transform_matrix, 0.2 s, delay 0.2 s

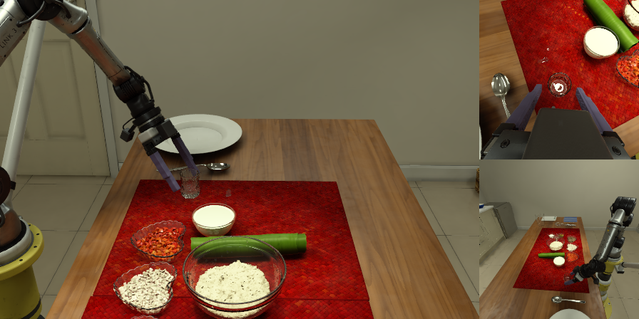R 336 240 44, 51 -26 -82, -45 -89 0, 70. Camera 495 -750 613, -3 89 -46, 100 3 -1
matrix: 0.736 -0.451 0.505 0.336 -0.371 -0.893 -0.256 0.240 0.567 0.001 -0.824 0.044; gripper: 0.070

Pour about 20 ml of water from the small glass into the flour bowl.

matrix: 0.736 -0.450 0.506 0.311 -0.370 -0.893 -0.256 0.253 0.567 0.001 -0.824 0.109; gripper: 0.080
